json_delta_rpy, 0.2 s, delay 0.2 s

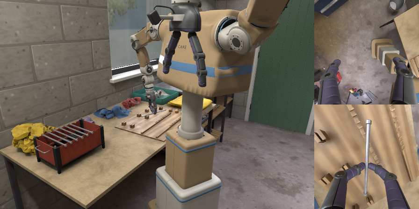R -77 -529 75, -11 18 -98, -1 98 18, 3, tips 0 -10 146, 0 10 146. L 320 359 560, 0 0 -100, 0 -100 0, 126, tips 0 75 146, 0 -74 147. Base. Camera 627 796 672, -45 -82 -34, -88 48 1

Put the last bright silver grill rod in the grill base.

{"right": {"position": {"x": 43.7, "y": 11.4, "z": 12.2}, "rotation": {"roll": -1.0, "pitch": -1.1, "yaw": 10.3}, "grip": 0.00}, "left": {"position": {"x": -0.5, "y": 0.2, "z": 0.1}}}
